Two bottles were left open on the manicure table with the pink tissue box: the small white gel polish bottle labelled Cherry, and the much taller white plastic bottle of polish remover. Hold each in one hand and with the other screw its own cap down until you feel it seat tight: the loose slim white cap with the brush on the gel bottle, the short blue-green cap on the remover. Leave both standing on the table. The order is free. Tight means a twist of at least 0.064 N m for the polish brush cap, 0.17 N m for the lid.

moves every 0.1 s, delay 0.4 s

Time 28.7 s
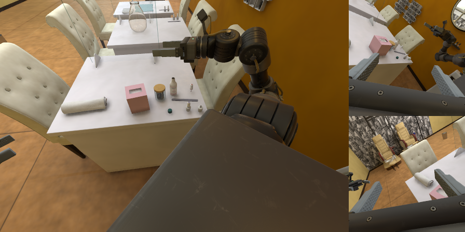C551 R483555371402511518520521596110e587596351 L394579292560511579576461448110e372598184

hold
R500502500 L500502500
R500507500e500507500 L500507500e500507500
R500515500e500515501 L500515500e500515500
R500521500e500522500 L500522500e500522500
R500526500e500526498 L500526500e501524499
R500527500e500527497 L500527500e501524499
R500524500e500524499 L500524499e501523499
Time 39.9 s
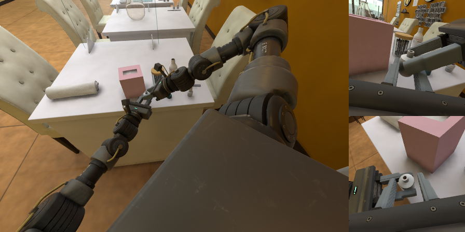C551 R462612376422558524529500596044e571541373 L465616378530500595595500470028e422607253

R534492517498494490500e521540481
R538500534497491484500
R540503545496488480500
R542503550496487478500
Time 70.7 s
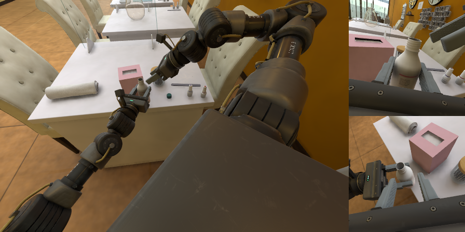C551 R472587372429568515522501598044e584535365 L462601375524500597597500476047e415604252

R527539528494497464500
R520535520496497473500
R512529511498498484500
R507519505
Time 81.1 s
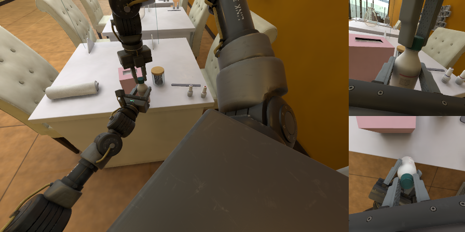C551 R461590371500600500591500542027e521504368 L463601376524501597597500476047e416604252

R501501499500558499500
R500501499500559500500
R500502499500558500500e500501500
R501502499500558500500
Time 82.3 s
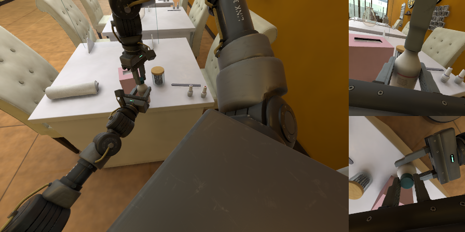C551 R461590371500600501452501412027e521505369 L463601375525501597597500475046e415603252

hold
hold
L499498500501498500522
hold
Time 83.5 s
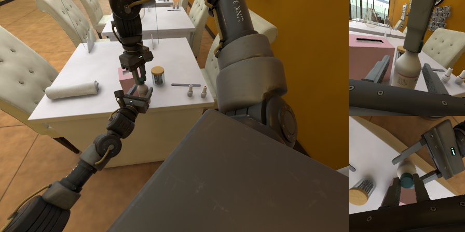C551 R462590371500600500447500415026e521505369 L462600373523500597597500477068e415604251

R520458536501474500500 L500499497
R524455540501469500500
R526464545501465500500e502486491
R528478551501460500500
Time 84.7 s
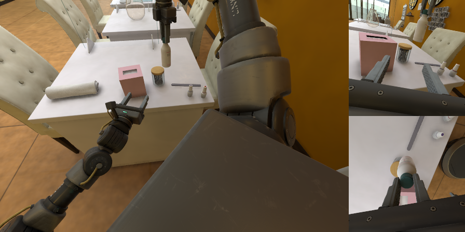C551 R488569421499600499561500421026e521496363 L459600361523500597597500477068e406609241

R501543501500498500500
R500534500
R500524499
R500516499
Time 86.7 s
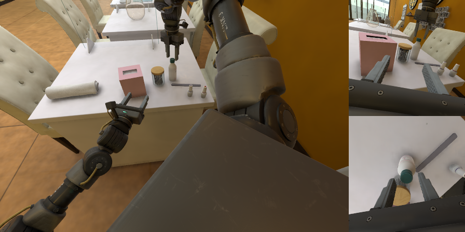C551 R494594431500600500581500441046e522511372 L459600361523500597597500477068e406609241

R500495500
hold
hold
hold
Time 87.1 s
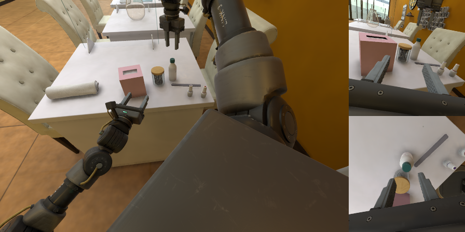C551 R494580431500600501581500441046e519504368 L459600361523500597597500477068e406609241

R500500500
hold
hold
hold
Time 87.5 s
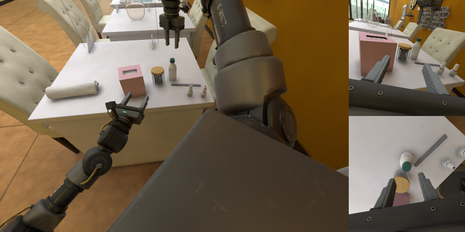C551 R494580431500600500581500441046e518504368 L459600361523500597597500477068e406609241

hold
hold
hold
hold
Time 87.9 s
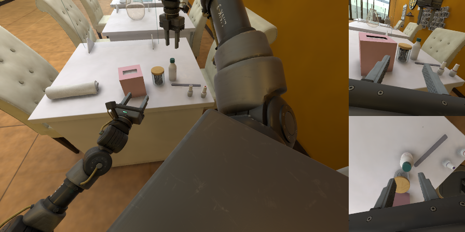C551 R494580431500600500581500441046e518504368 L459600361523500597597500477068e406609241

done
